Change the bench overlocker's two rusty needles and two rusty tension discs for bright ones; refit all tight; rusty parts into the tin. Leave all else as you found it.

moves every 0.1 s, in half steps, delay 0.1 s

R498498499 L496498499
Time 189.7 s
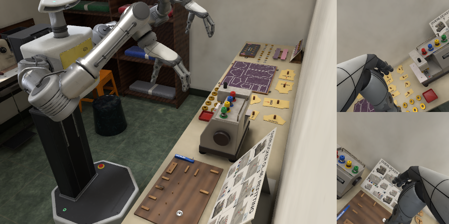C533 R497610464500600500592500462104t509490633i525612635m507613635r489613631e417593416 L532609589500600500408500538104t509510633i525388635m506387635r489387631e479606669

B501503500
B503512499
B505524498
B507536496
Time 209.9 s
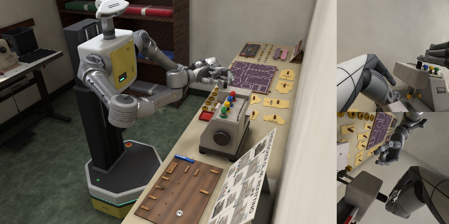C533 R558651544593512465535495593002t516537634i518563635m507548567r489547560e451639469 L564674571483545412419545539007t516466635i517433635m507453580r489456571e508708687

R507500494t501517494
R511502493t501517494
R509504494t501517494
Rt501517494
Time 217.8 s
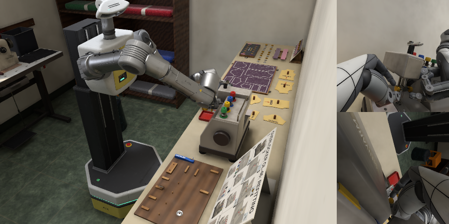C533 R554684538571558540430557542008t516534634i516567636m506547580r489544571e465595489 L561684552483544412420546538007t516466635i517433635m507453580r489456571e504716669

hold
R498498501500502500500
R498498501
hold
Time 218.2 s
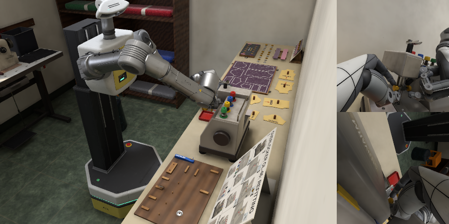C533 R554684538571558539430557543008t516534634i516567636m506547580r489544571e465595489 L561684551483544412420546538007t516466635i517433635m507453580r489456571e504716669

Rt501504500i501495500 Lt501495500i500502501
Rt501505500i501493500 Lt501494500i500503501
Rt501505500i501493500 Lt501494500i500504500
Rt500501500i500497499 Lt501494500i501507500
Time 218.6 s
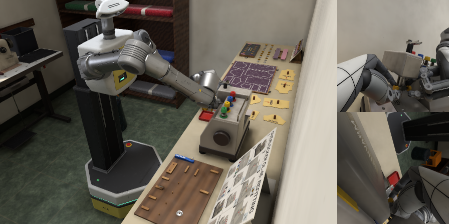C533 R554684538571558539430557543003t516536635i517563637m506547580r489544571e464595488 L561684551483544412420546538002t516462635i517435636m507453580r489456571e504716669

Rt501514495i502485494m500500498r500500499 Lt501492498i502509498
Rt503527489i505472487m501500496r500500497 Lt502479492i504521492m500500497r500500498
Rt504536483i507465481 Lt504467484i506533483r500500497
Rt504535483m500500497r500500497 Lt505464481i507536480m500500496r500500497
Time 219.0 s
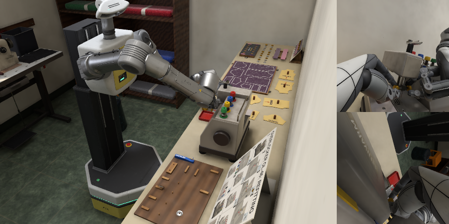C533 R554684538571558539430557543000t516538634i518562636m507547577r489544569e465595489 L561684551483544412420546538000t517461635i518437636m507453578r489456569e504716669

Rt504535483i507465481m500500497r500500497 Lt505463481i507536480m500500497r500500497
Rt504532486i506468484m500500497r500500497 Lt505463482i507536481m500500497r500500497
Rt502524491i504475489m500500497r500500497 Lt505463482m500500497r500500497
Rt501516495i503483494m500500497r500501497 Lt505463482m500500497r500499497
Rt501516494m500500497r500501497 Lt505463482m500500497r500499497
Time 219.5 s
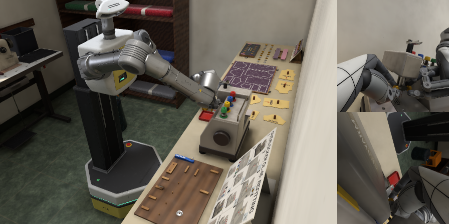C533 R554684538571558539430557543000t516538634i518562636m507547573r489544565e465595489 L561684551483544412420546538000t517460634i517437636m507452574r489456565e504716669

Rt501516494m500500497r500501497 Lt505463482m500500497r500499497
R498500501498500492500t502517494i502482493m500500497 L500498500504500507500t505463482m500500497r500499497
R496500501491500482500t502516495m500500497r500501498 L500496500509500518500t505463482m500500497
R494502502487500475500t501516495m500501498 L500496500513500525500t505463482m500500497r500499498
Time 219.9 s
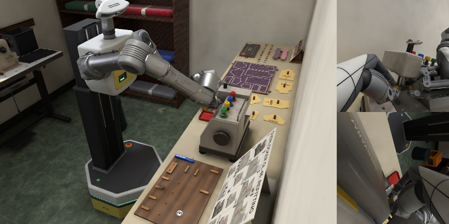C533 R554684538574556538432561542001t516538634i518562636m507547570r489545561e463595487 L561684551481545413418542539000t517460634i517438636m507452571r489455561e505715668

R494502502486500473500t502517495r500502499 L500496500514500527500t505463482m500499498r500499499
R496502501488500472500t502520493i503481492m500501499 L502496499514500527500t505463482
R496502501488500472500t502521493i503480492 L502496499514500527500t505463482r500499500
R496500501490500478500t503521492 L501498502510500522500t505463482
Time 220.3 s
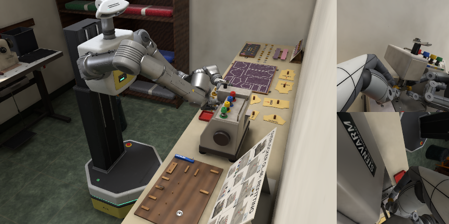C533 R554684538584543533447577535002t516537634i517561636m507549568r489547560e459595484 L561684551472549417412520542000t517461634i517438636m507451568r489454560e511711666

Rt502522492i504479491 Lt505463482
Rt502522492 L499498502502500501500t505463482
Rt502523491i504478490 Lt505463482
Rt503526489i504474488 Lt505463482
